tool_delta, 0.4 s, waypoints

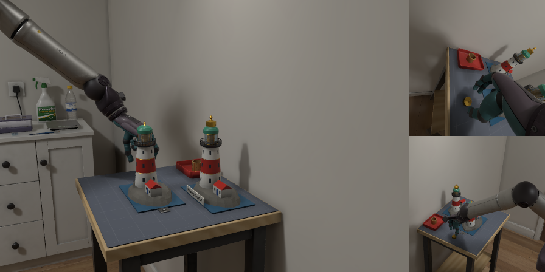R -186 294 1022, 0 100 0, 99 0 -16, 42, tips 15 18 124, 24 75 125, 6 75 125, -10 40 66, -21 39 60. Base. Camera 346, 0 22 98, 100 -1 0

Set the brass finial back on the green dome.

R501497538500499520497t500502500i500497500m500499500r500500500l500500499 B500500500
